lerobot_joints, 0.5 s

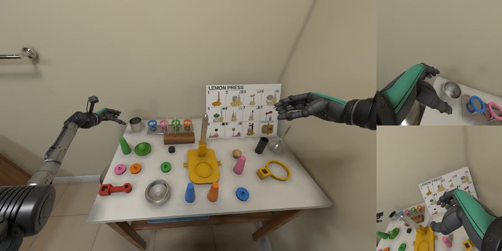R joints 11 28 35 127 64 -85 49, 458 -326 335, 35 75 -56, 90 -43 -1, 49, tips 15 15 124, 21 79 125, 4 79 125, -12 80 122, -27 82 109. L joints 52 22 -9 45 55 -40 23, 746 308 124, 38 -65 -65, -86 -50 0, 95, tips 15 9 124, 21 -101 126, 4 -102 125, -12 -103 122, -28 -100 105. Torso joints 269. Base. Camera 130 -7 572, 76 -7 -65, -8 -100 1
{"right_j1.pos": 10.8, "right_j2.pos": 28.4, "right_j3.pos": 35.2, "right_j4.pos": 126.8, "right_j5.pos": 64.4, "right_j6.pos": -85.4, "right_j7.pos": 48.7, "right_grip.pos": 51, "right_thumb_x.pos": 15.0, "right_thumb_y.pos": 14.5, "right_thumb_z.pos": 124.3, "right_index_x.pos": 21.0, "right_index_y.pos": 78.9, "right_index_z.pos": 125.5, "right_middle_x.pos": 4.0, "right_middle_y.pos": 79.0, "right_middle_z.pos": 125.2, "right_ring_x.pos": -12.4, "right_ring_y.pos": 80.0, "right_ring_z.pos": 121.7, "right_little_x.pos": -27.2, "right_little_y.pos": 82.1, "right_little_z.pos": 109.4, "left_j1.pos": 51.8, "left_j2.pos": 22.0, "left_j3.pos": -8.9, "left_j4.pos": 44.8, "left_j5.pos": 54.7, "left_j6.pos": -39.9, "left_j7.pos": 22.6, "left_grip.pos": 99, "left_thumb_x.pos": 15.1, "left_thumb_y.pos": 8.9, "left_thumb_z.pos": 123.9, "left_index_x.pos": 21.0, "left_index_y.pos": -100.7, "left_index_z.pos": 125.9, "left_middle_x.pos": 4.0, "left_middle_y.pos": -102.3, "left_middle_z.pos": 125.4, "left_ring_x.pos": -12.5, "left_ring_y.pos": -102.8, "left_ring_z.pos": 121.6, "left_little_x.pos": -27.5, "left_little_y.pos": -99.6, "left_little_z.pos": 104.8, "t1.pos": 269.2, "forward.pos": 0.0, "left.pos": 0.0, "turn_left.pos": 0.0}

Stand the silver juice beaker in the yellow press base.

{"right_j1.pos": 9.0, "right_j2.pos": 32.7, "right_j3.pos": 37.6, "right_j4.pos": 129.1, "right_j5.pos": 68.7, "right_j6.pos": -83.1, "right_j7.pos": 51.8, "right_grip.pos": 51, "right_thumb_x.pos": 15.2, "right_thumb_y.pos": 14.6, "right_thumb_z.pos": 124.3, "right_index_x.pos": 21.0, "right_index_y.pos": 79.1, "right_index_z.pos": 125.5, "right_middle_x.pos": 4.1, "right_middle_y.pos": 79.7, "right_middle_z.pos": 125.3, "right_ring_x.pos": -12.4, "right_ring_y.pos": 79.8, "right_ring_z.pos": 121.7, "right_little_x.pos": -27.0, "right_little_y.pos": 81.7, "right_little_z.pos": 109.5, "left_j1.pos": 49.7, "left_j2.pos": 19.9, "left_j3.pos": -0.9, "left_j4.pos": 53.2, "left_j5.pos": 47.6, "left_j6.pos": -45.1, "left_j7.pos": 24.6, "left_grip.pos": 99, "left_thumb_x.pos": 15.2, "left_thumb_y.pos": 8.7, "left_thumb_z.pos": 123.9, "left_index_x.pos": 21.1, "left_index_y.pos": -102.2, "left_index_z.pos": 125.7, "left_middle_x.pos": 4.0, "left_middle_y.pos": -103.0, "left_middle_z.pos": 125.8, "left_ring_x.pos": -12.6, "left_ring_y.pos": -103.4, "left_ring_z.pos": 121.6, "left_little_x.pos": -28.1, "left_little_y.pos": -101.9, "left_little_z.pos": 103.7, "t1.pos": 225.3, "forward.pos": 0.0, "left.pos": 0.1, "turn_left.pos": 0.0}
